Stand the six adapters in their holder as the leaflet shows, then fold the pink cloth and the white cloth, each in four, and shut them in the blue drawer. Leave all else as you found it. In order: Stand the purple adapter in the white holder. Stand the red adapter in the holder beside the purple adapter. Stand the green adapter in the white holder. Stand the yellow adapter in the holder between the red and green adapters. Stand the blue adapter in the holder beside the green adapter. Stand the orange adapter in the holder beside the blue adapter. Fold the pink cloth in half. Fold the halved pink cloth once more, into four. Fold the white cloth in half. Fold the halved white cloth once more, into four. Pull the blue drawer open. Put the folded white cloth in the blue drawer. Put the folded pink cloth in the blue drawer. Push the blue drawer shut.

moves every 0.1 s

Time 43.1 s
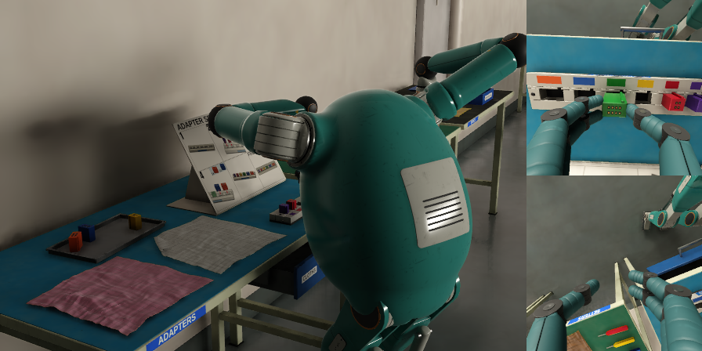C516 R627618777500600500419501441040t500471645i512528646m488528646e673542721 L532643755501600500447501415030t500524645i512477646m488477646e472585709

L499503499500500501500
L499505499
L499505499500500501500
L500504499
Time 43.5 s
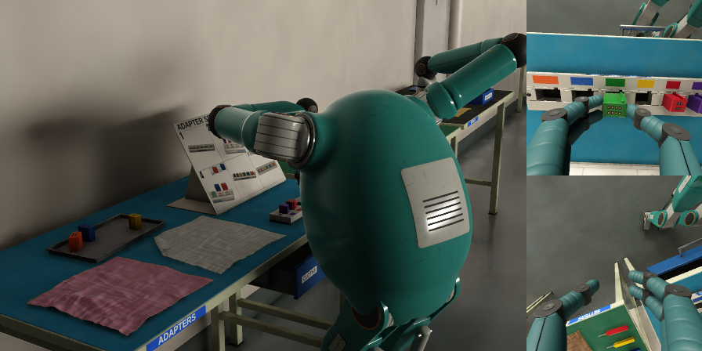C516 R627618777500600500419501441040t500471645i512528646m488528646e673542721 L532645755500600500447500415030t500524645i512477646m488477646e472585709

L500504500
L500504500
L500506500
L500508500
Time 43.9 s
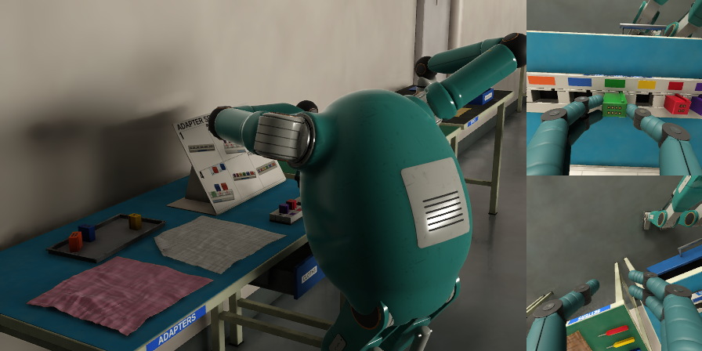C516 R627618777500600500419501441040t500471645i512528646m488528646e673542721 L532647755500600500447500415030t500524645i512477646m488477646e473586709

L500508500
L500508500
hold
hold
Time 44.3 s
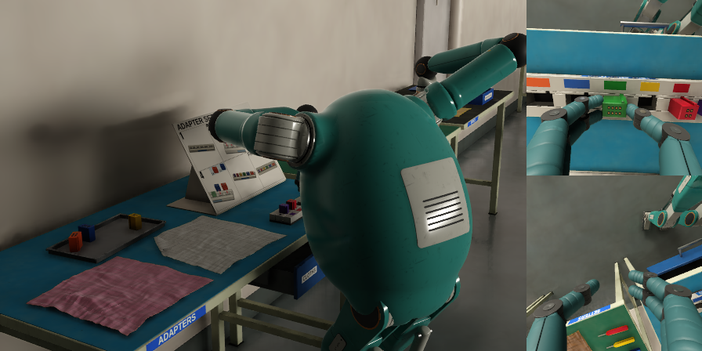C516 R627618777500600500419501441040t500471645i512528646m488528646e673542721 L532649755500600500447500415030t500524645i512477646m488477647e473588709

hold
Lt500493498i500504499m500505499
Lt500498500i500502500m500502500
Lt500501500i500499500m500499500
Lt500502500i500498500m500498500
Lt500503500i500497500m500496500
Lt500503500i500497500
L500500500m500497500
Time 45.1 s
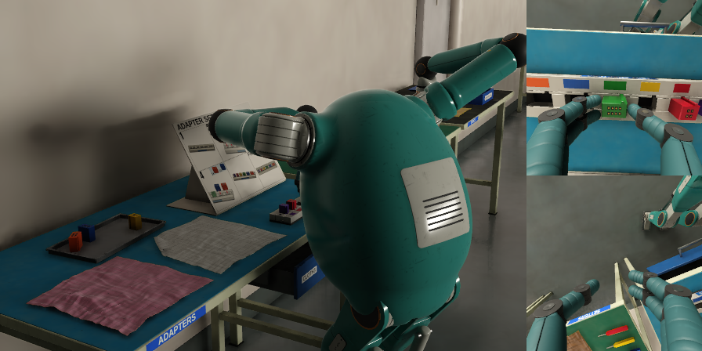C516 R627618777500600500419500441040t500471645i512528646m488528646e673542721 L532650755500600500447500415038t500528645i512473646m488473647e473588709

Lt500502500i500498500
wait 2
L500498500i500499500
L500490500
L499482500500498500500t500496500i500504500m500504500
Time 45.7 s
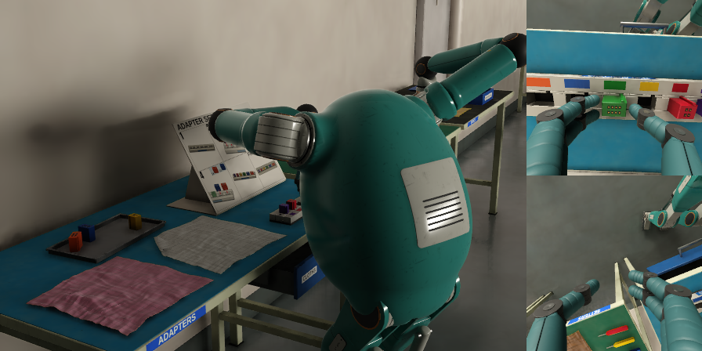C516 R627618777500600500419501441040t500471645i512528646m488528646e673542721 L532648755500600500447500415040t500529645i512472646m488472647e473587709

L493478497500491500500t500495500m500505500
L487477494500481500500i500505500
L480482491500470500500t500497500i500502500
L474489488499463500500t500499500i500501500
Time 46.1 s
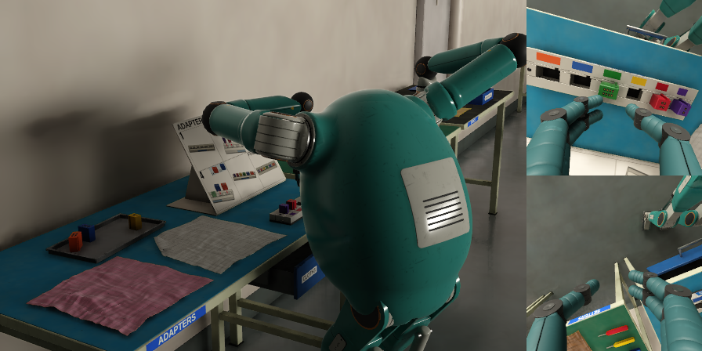C516 R627618777500600500419500441040t500471645i512528646m488528646e673542721 L527639752500600501471501404030t500524645i512477646m488477647e467582707

L472493487499459500500
L472495487499458500500
L472496487499459500500
L471497487499458500500
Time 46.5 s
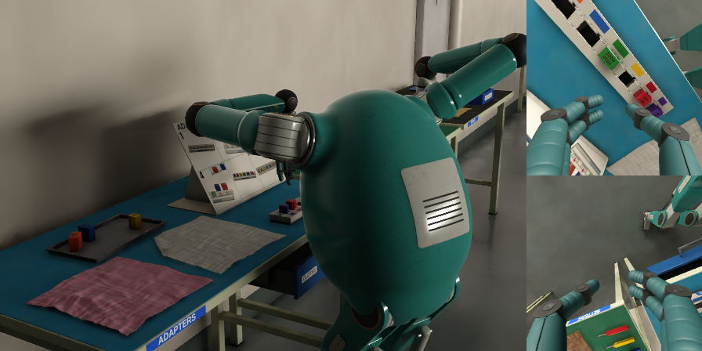C516 R627618777500600500419500441040t500471645i512528646m488528646e673542721 L514636747500600500532500405030t500524645i512477646m488477647e457581699

L472498488499459500500
L472499488499459500500e479495480
L472499487500458500500
L472499487500458501500
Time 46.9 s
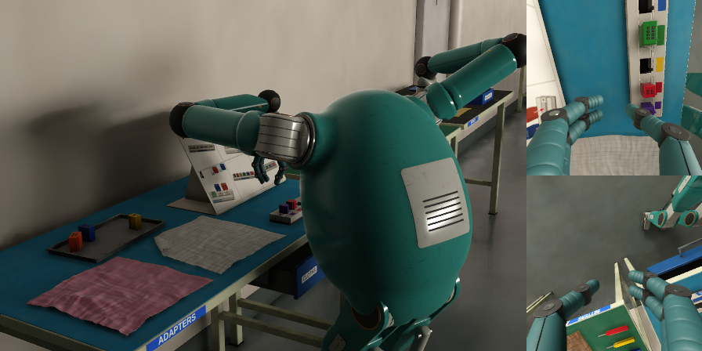C516 R627618777500600500419500441040t500471645i512528646m488528646e673542721 L502636741500600500581500442030t500524645i512477646m488477647e447580690

L472499487499458500500
L472499487499459500500
L472499487499459500500
L472499487499458500500
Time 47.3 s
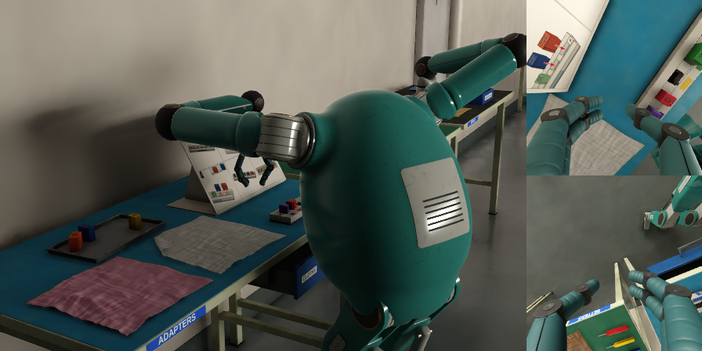C516 R627618777500600500419500441040t500471645i512528646m488528646e673542721 L490635736500600500600500500030t500524645i512477646m488477647e440579680

L472499487499458500500
L472499488500459501500
L472499488500459501500
L472499488499459500500e490493476
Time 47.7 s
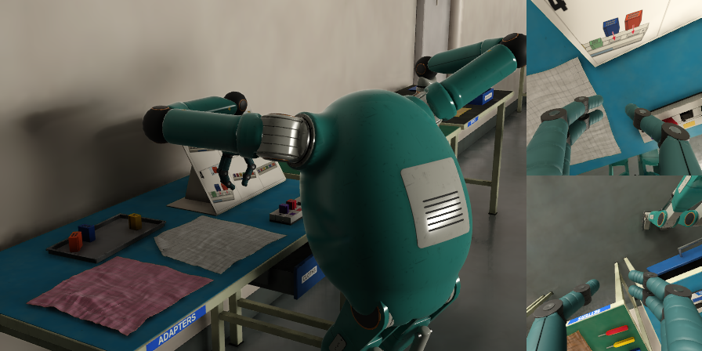C516 R627618777500600500419500441040t500471645i512528646m488528646e673542721 L478635730500600500581500559030t500524645i512477646m488477647e434578670

L472499488499459500500
L471500488499458501500
L471501488499458500500
L471500489500459500500
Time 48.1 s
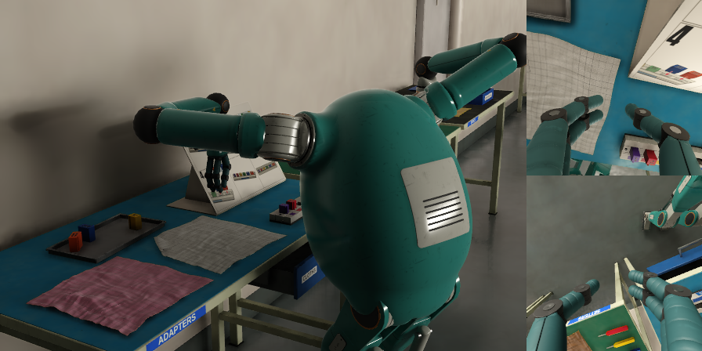C516 R627618777500600500419500441040t500471645i512528646m488528646e673542721 L465635725501600499530501595030t500524645i512477646m488477647e430576659

L471500490500459501500
L471500490500458501500
L471500491500459500500
L470501491499459500500e497495482
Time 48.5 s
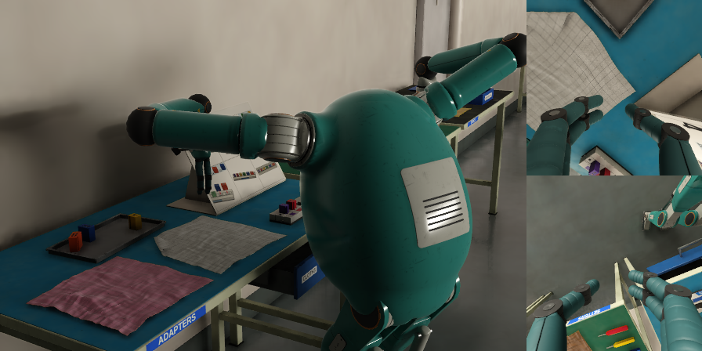C516 R627618777500600500419500441040t500471645i512528646m488528646e673542721 L453635721501600500469500595030t500524645i512477646m488477647e428575650

L470501492499459501500e498494485
L470501492500459501500e499494487
L470501492500459500500e499497486
L470502492500458500500
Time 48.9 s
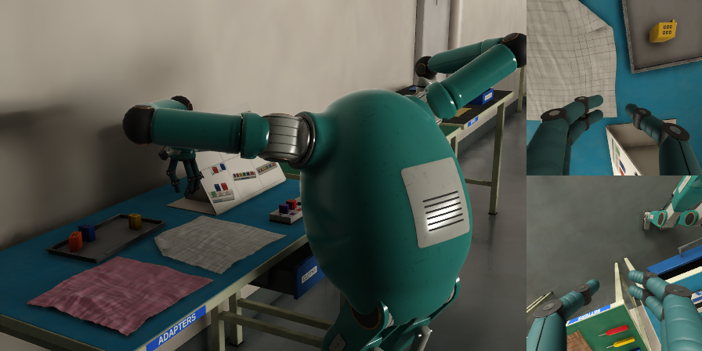C516 R627618777500600500419500441040t500471645i512528646m488528646e673542721 L440635717501600500420501560030t500524645i512477646m488477647e427573644

L470502493500458501500
L470502493500459501500
L470503493500459500500
L470504492500459500500
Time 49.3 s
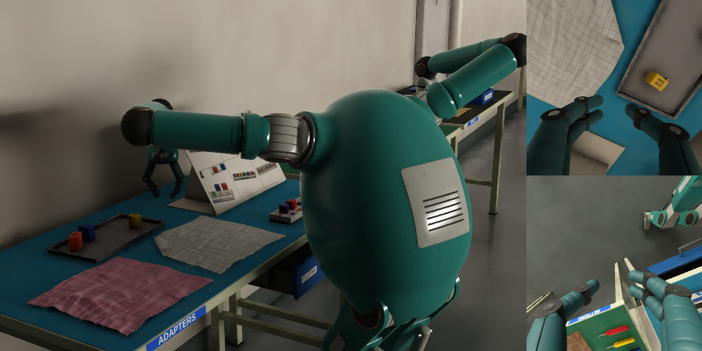C516 R627618777500600500419500441040t500471645i512528646m488528646e673542721 L427636714500600500400500501030t500524645i512477646m488477647e427573640

L471505493500459501500
L471506493500459501500
L471508492500460500500
L473509493500462500500e500500498
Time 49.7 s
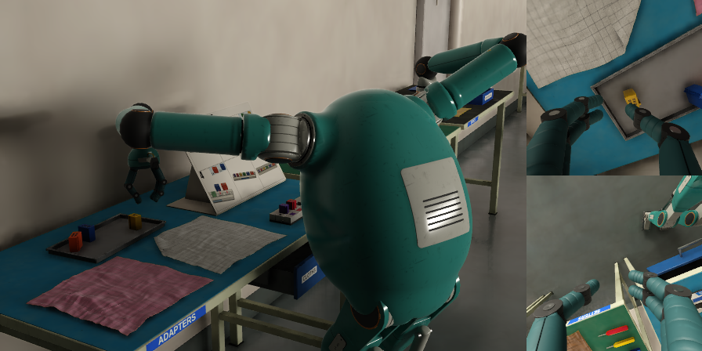C516 R627618777500600500419500441040t500471645i512528646m488528646e673542721 L414639711500600500418500443030t500524645i512477646m488477647e427574638

L479508495500471500500
L485504497500480501500
L493502498500490501500
hold
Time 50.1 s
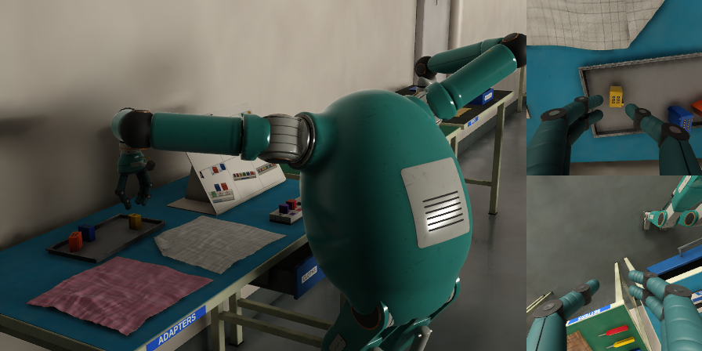C516 R627618777500600500419501441040t500471645i512528646m488528646e673542721 L407641710500600500440500420030t500524645i512477646m488477647e427575638

hold
hold
hold
L500508499
L500516498
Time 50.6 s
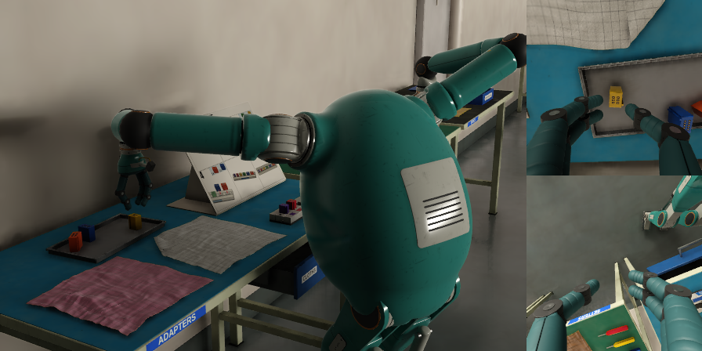C516 R627618777500600500419500441040t500471645i512528646m488528646e673542721 L407642709500600500440500420030t500524645i512477646m488477647e427575638

L500517498
L500514499
L500512500
L500510500
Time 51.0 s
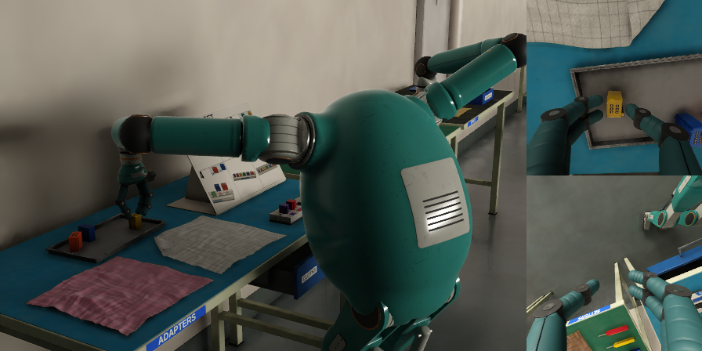C516 R627618777500600500419500441040t500471645i512528646m488528646e673542721 L407649709500600500440500420030t500524645i512477646m488477647e427578638

hold
hold
L500500500t500496500i500504500m500504500
Lt500495500m500505500
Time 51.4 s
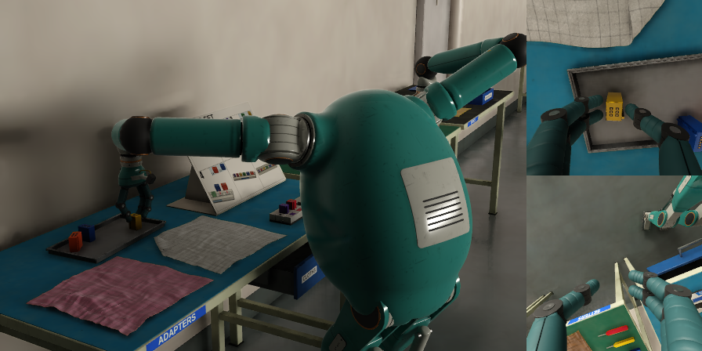C516 R627618777500600500419501441040t500471645i512528646m488528646e673542721 L407650709500600500440500420028t500523645i512477646m488478647e427578638

Lt500495500i500504500m500505500
Lt500495500i500504500m500505500
Lt500495500i500504500m500505500
Lt500500499i500505500m500501500
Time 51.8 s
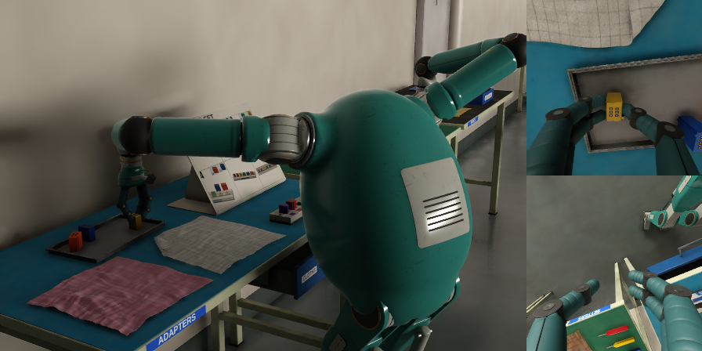C516 R627618777500600500419501441040t500471645i512528646m488528646e673542721 L407650709500600500440500420019t500518646i512481647m488482647e427578638

Lt500497499i500502500m500502499
Lt500493497i500503498m500505498
L500499500t500490497i500505498m500507498
L500493500
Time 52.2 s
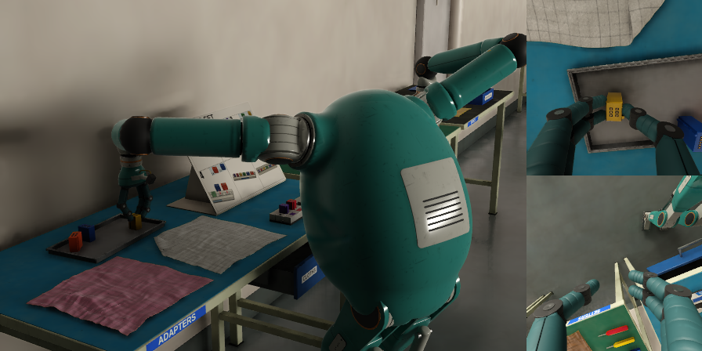C516 R627618777500600500419501441040t500471645i512528646m488528646e673542721 L407650709500600500440500420018t500518645i512482646m488483647e427578638

L500485500i500506498m500507498
L500476500
L500471500
L500474501
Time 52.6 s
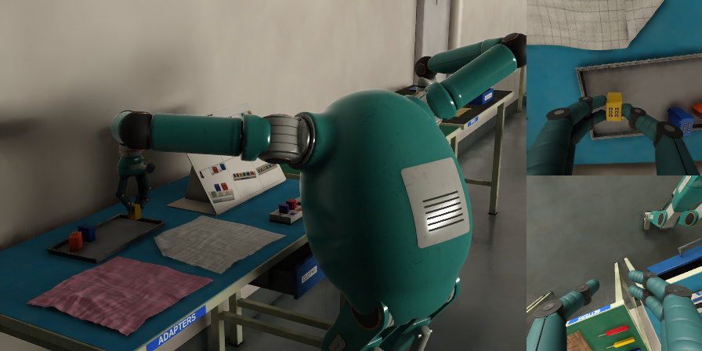C516 R627618777500600500419501441040t500471645i512528646m488528646e673542721 L407641709500600500440500420018t500517645i512482646m488483647e427575637

L500482500
L500491500
hold
hold
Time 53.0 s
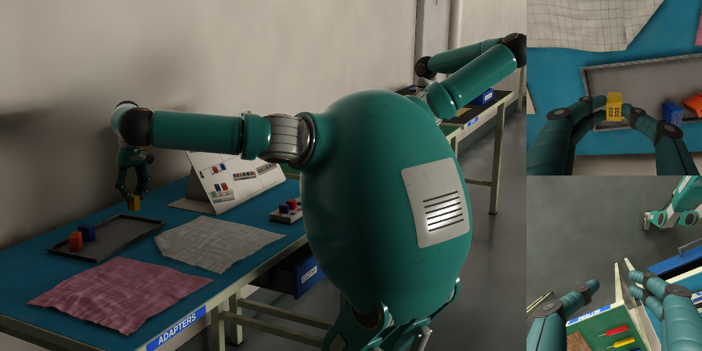C516 R627618777500600500419501441040t500471645i512528646m488528646e673542721 L407636709500600500440500420018t500517645i512482646m488483647e427573637

L506499502500507500500
L514499504500515500500
L523498507500525500500
L530498509500533499500
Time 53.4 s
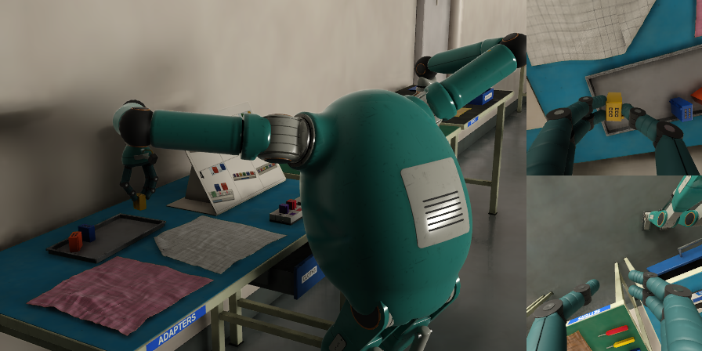C516 R627618777500600500419501441040t500471645i512528646m488528646e673542721 L413636710500600500425500434018t500517645i512482646m488483647e427573637

L534498510500538499500
L535498510500539500500e500498505
L535498509500539500500e501496507
L536498509500539499500
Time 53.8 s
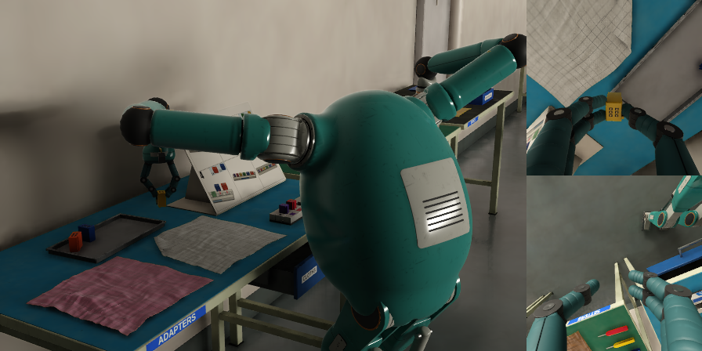C516 R627618777500600500419500441040t500471645i512528646m488528646e673542721 L428635714500600500401500487018t500517645i512482646m488483647e427572640

L535497510501539499500
L536502509500539499500
L535498510500539500500
L535498510500539500500
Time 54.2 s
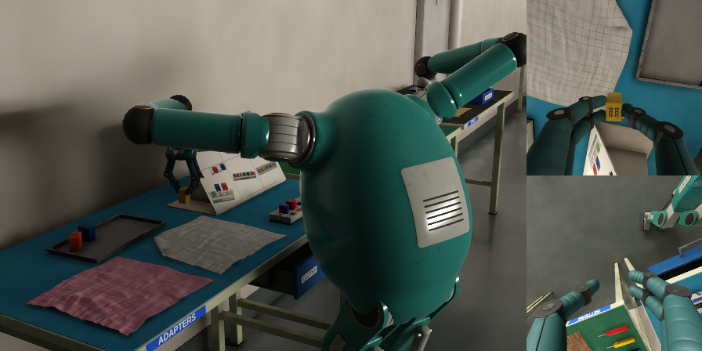C516 R627618777500600500419501441040t500471645i512528646m488528646e673541721 L443634718500600500410500544018t500517645i512482646m488483647e428573645

L536499510500539499500
L536499511500539499500
L535499511500540500500e504501523
L535499511500540500500e505500524
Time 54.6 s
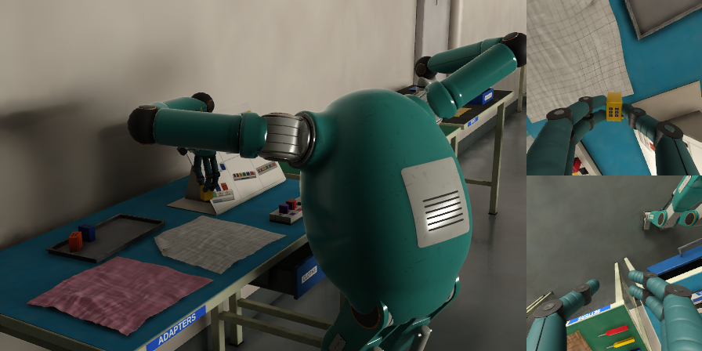C516 R627618777501600500419501441040t500471645i512528646m488528646e673541721 L458634723501600500451501587018t500517645i512482646m488483647e429575654

L536499510500539499500
L535499511500539499500
L535500511500539500500
L535500511500539500500
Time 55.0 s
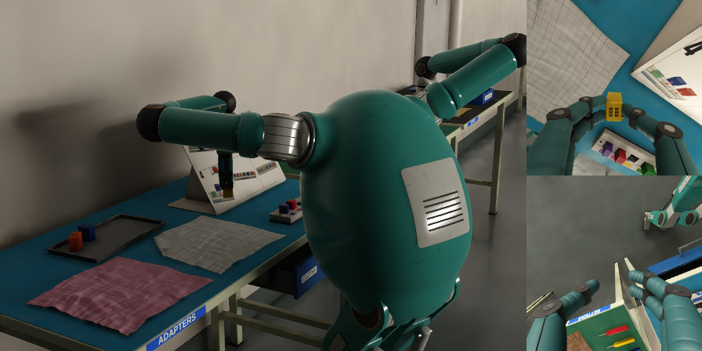C516 R627618777500600500419501441040t500471645i512528646m488528646e673542721 L474634727500600499508501600018t500517645i512482646m488483647e432576666

L535499511500539500500
L535499511501539499500
L535499511501539499500
L535499511500539500500
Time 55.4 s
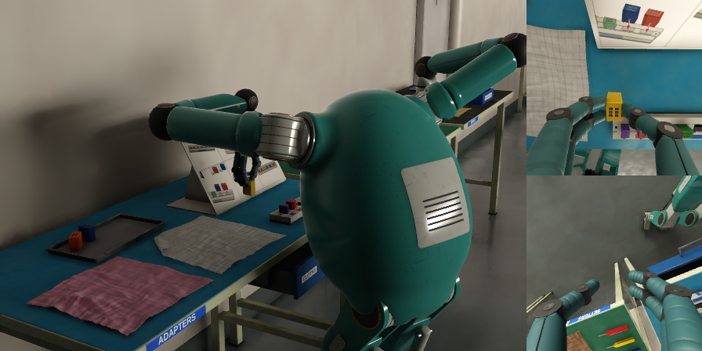C516 R627618777500600500419501441040t500471645i512528646m488528646e673542721 L489633732500600499562501578018t500517645i512482646m488483647e438578678

L535500511500539500500e519498529
L535501511500540500500
L534501511501539500500
L534503511501539500500
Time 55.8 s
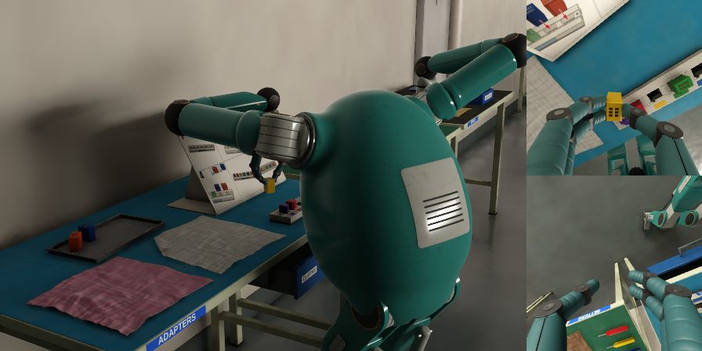C516 R627618777500600500419501441040t500471645i512528646m488528646e673542721 L504633737499600499595502530018t500517645i512482646m488483647e447578690

L534507511500539500500
L534511510500539500500
L532515510501538500500
L529518509501536500500
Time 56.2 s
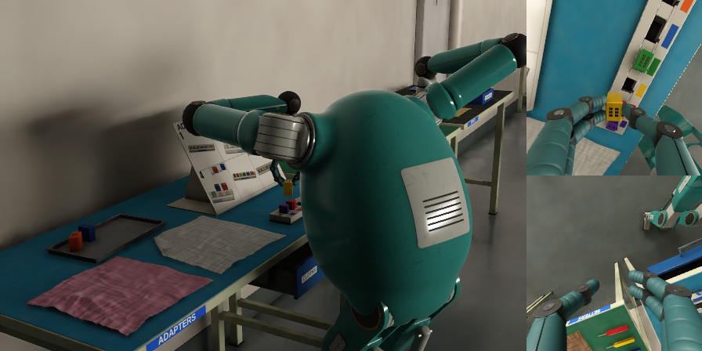C516 R627618777500600500419501441040t500471645i512528646m488528646e673542721 L519638741498600500596502473018t500517645i512482646m488483647e457581700

L521515506500527500500
L514511504500518500500
L507506502501509500500
hold
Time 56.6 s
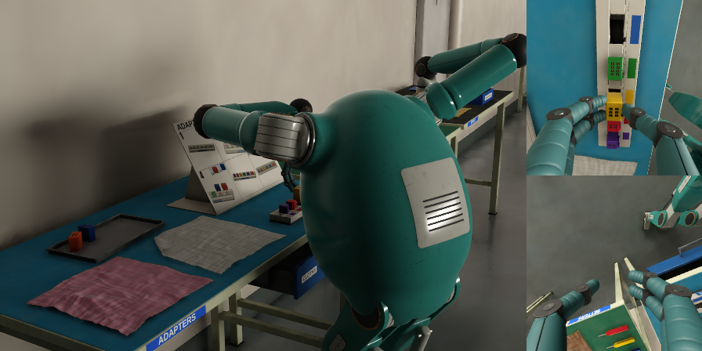C516 R627618777500600500419501441040t500471645i512528646m488528646e673542721 L525643743498600501584502446018t500517645i512482646m488483647e463584704

hold
hold
hold
L500503501499500500500
L499506501498500500500
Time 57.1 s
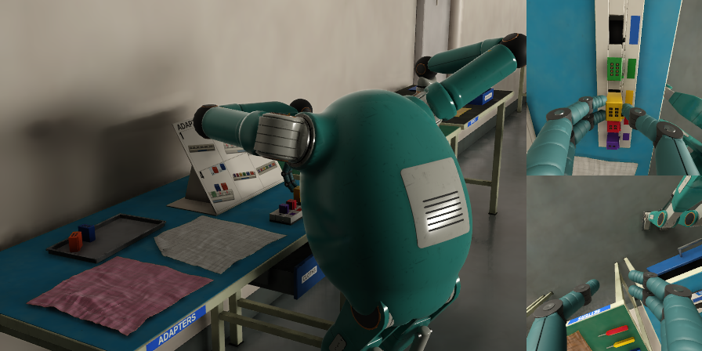C516 R627618777500600500419501441040t500471645i512528646m488528646e673542721 L525643744498600500584502446018t500517645i512482646m488483647e463584704

L499506501
L500505500m500508497
L501504500
L500504500
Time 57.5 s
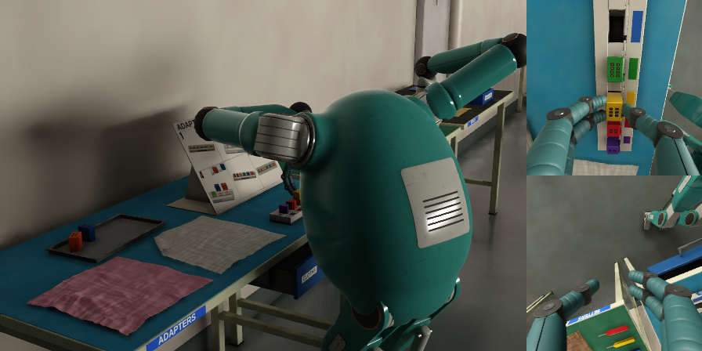C516 R627618777500600500419501441040t500471645i512528646m488528646e673542721 L525646744498600499584501446018t500517645i512482646m488483647e463585704

L500506500
L500508500
L500509500
L500508500
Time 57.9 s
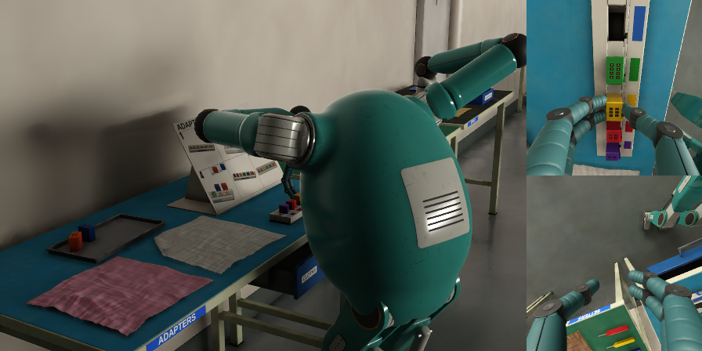C516 R627618777500600500419501441040t500471645i512528646m488528646e673542721 L525649744498600499584501446018t500517645i512482646m488483647e464587704

L500505500
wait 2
Lt500496499i500503499m500504499
Lt500499500i500501500m500501500
Lt500501500i500498500m500498500
L500501500t500503500i500497500m500497500
Lt500504500i500496500m500496500
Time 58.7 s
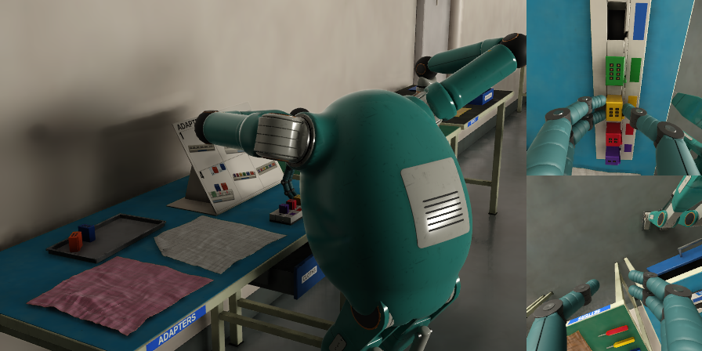C516 R627618777500600500419501441040t500471645i512528646m488528646e673542721 L525650744498600499584501446021t500519646i512480646m488481647e464588704

Lt500507500i500494500m500494500
Li500496500
hold
hold
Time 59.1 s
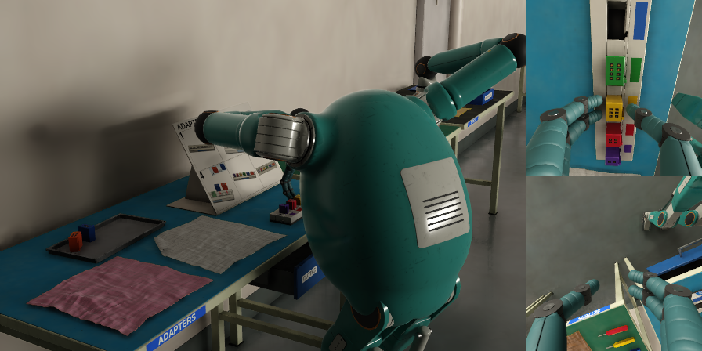C516 R627618777500600500419501441040t500471645i512528646m488528646e673542721 L525650744498600499584501446033t500526646i512476646m488475647e464588704

hold
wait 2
L500495500
L500487500
L496479499500499500500t500497499i500501500m500502499
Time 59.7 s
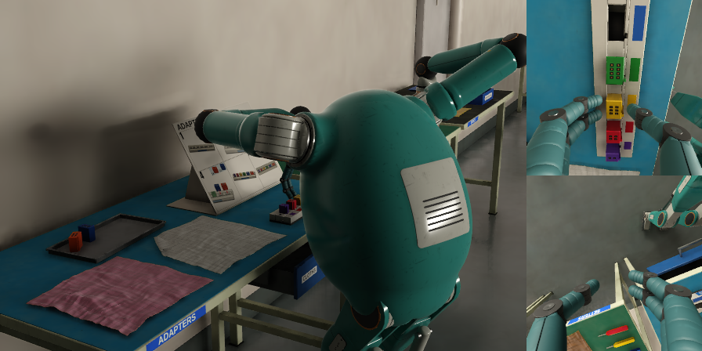C516 R627618777500600500419500441040t500471645i512528646m488528646e673542721 L525648744498600499584502446034t500526646i512475646m488475647e463586704

L489475495500497500500t500494498i500504499m500504499
L476477490499492500500t500498500i500501500m500501500
L460482484499487500500t500496499i500503499m500503499
L450487479499484501500t500502501i500500501m500499501
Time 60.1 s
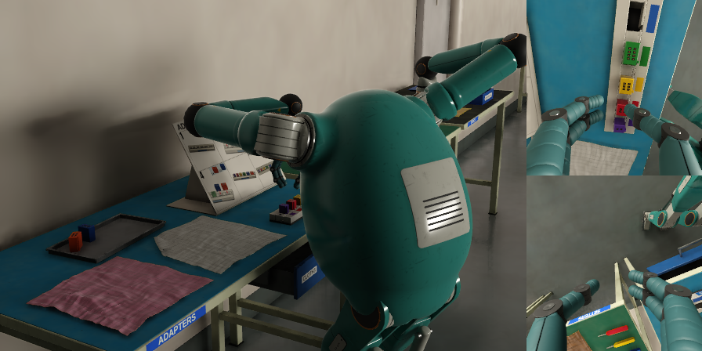C516 R627618777500600500419500441040t500471645i512528646m488528646e673542721 L515638740498600499590501456027t500522645i512478646m488478646e455581698

L446491477499483501500
L447495478499483500500t500502501
L446498478499483500500
L446499477498483500500e472493454
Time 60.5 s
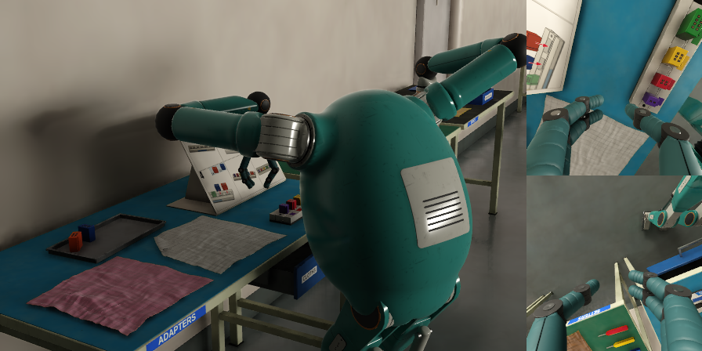C516 R627618777500600500419500441040t500471645i512528646m488528646e673542720 L492635730498600497598501480030t500524646i512477647m488477647e439579679

L445499477498482500500
L445499477499482501500
L446499477499483500500
L445499478499483500500
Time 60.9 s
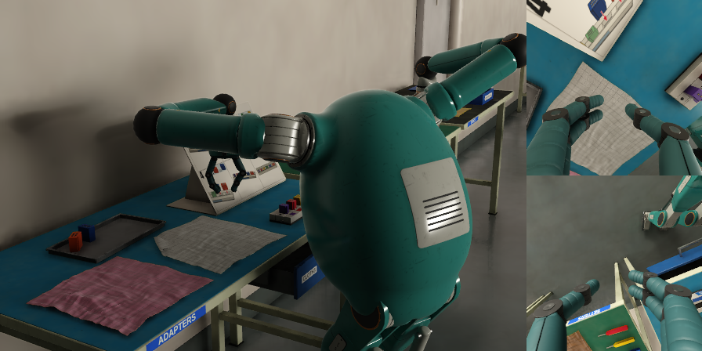C516 R627618777500600500419500441040t500471645i512528646m488528646e673542720 L468635720500600495600501507030t500524646i512477647m488477647e430576658

L445500479499483500500
L445500480499483500500
L445500480498483500500e497493466
L443501480498482499500e499492471
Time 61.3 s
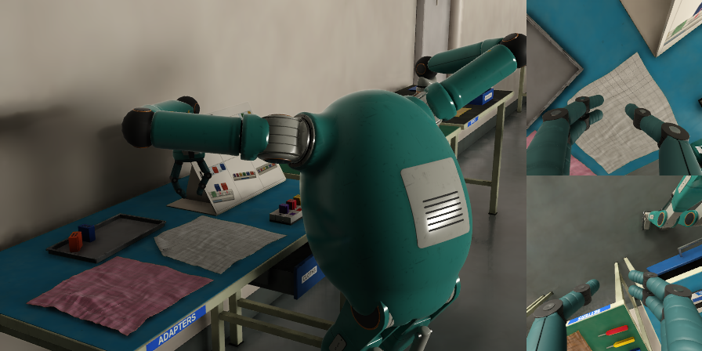C516 R627618777500600500419500441040t500471645i512528646m488528646e673542720 L444635711502600494595500532030t500524646i512477647m488477647e427574641

L444501480498482499500
L444501480498482500500
L444501481499483500500
L444502481499483499500
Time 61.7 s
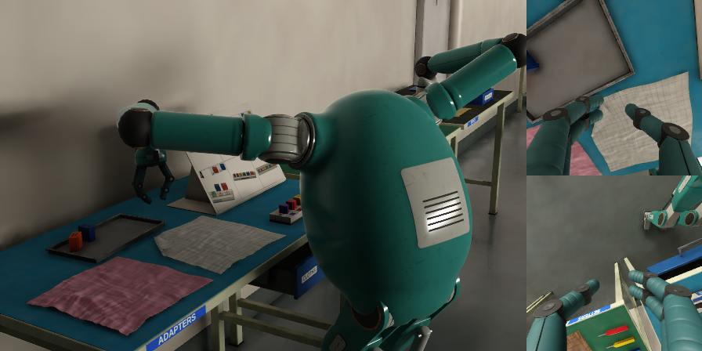C516 R627618777500600500419500441040t500471645i512528646m488528646e673542720 L420635703506600493583499556030t500524646i512477647m488477647e427573633

L444502481498482499500
L444503481498482500500
L444505481499483500500
L448508482499484500500
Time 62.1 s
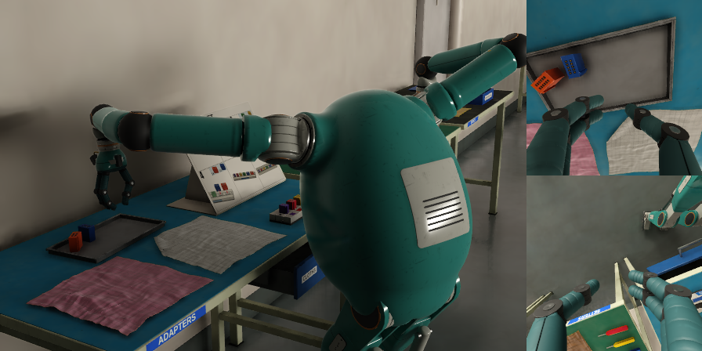C516 R627618777500600500419500441040t500471645i512528646m488528646e673542720 L395636694510599493565499576030t500524646i512477647m488477647e427575634

L453511484498485500500
L461511487499488500500
L473508491499491500500
L485504495
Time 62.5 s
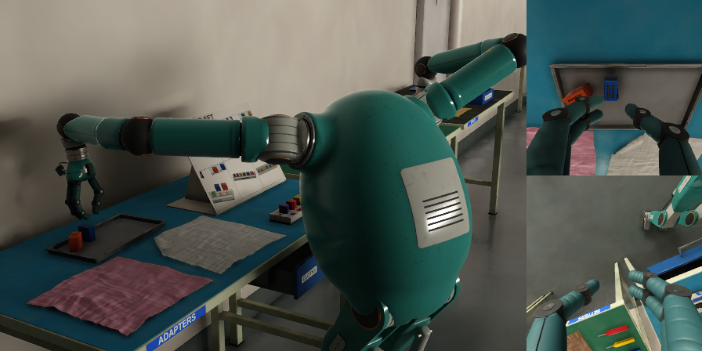C516 R627618777500600500419501441040t500471645i512528646m488528646e673542720 L379641689513599493549499587030t500524646i512477647m488477647e427580643

L494502498500498501500
hold
L500500500
hold
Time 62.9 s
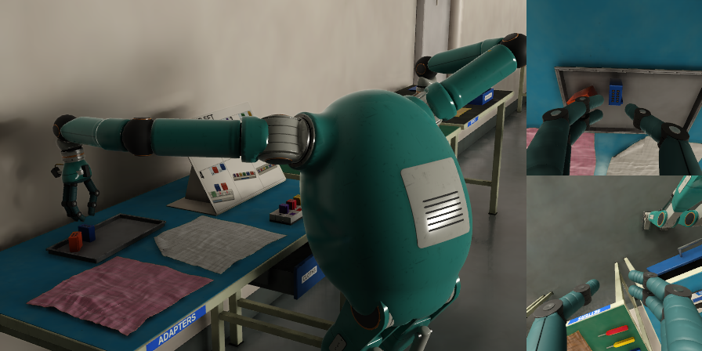C516 R627618777500600500419501441040t500471645i512528646m488528646e673542720 L377641688512599494548500588030t500524646i512477647m488477647e427580644

hold
L498505503
L496511505
L497513505
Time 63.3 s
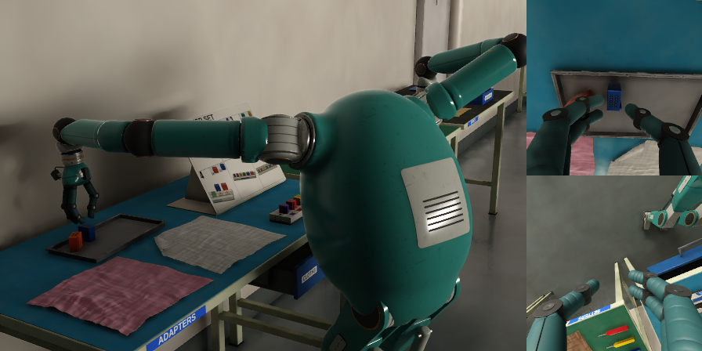C516 R627618777500600500419501441040t500471645i512528646m488528646e673542721 L376644690512599494548500588030t500524646i512477647m488477647e427581646

L497512503
L498511502
L500510501
L500508500
